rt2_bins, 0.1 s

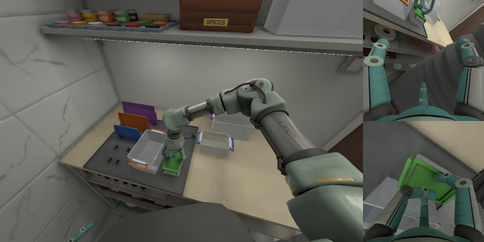R 488 -45 69, 0 0 -100, -91 42 0, 42, tips 0 21 120, 27 18 145, -27 19 145. L 182 219 112, 52 -79 -32, -9 -43 90, 142, tips 0 82 147, 71 -41 147, -71 -41 147. Base. Camera 106 -12 639, 73 -12 -67, -17 -99 0

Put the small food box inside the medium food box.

0 128 128 130 128 128 128 124 128 128 128 128 128 128 128 128 128 128 128 128 128 128 128 0 128 128 128 128 128 128 128 128 128 128 128 128
